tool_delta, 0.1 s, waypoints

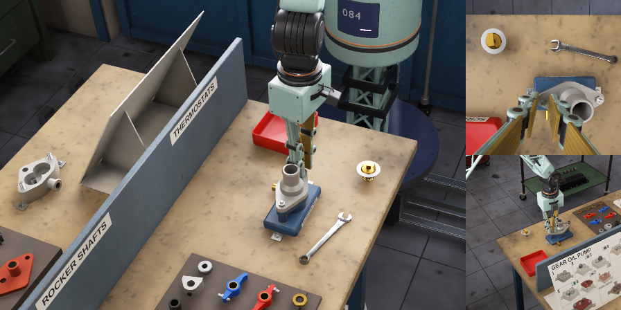R 47 1196 1233, -2 100 -3, -57 -4 -82, 20. Camera 1296, -6 68 73, 100 9 0

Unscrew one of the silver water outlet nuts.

R500501501504499551500
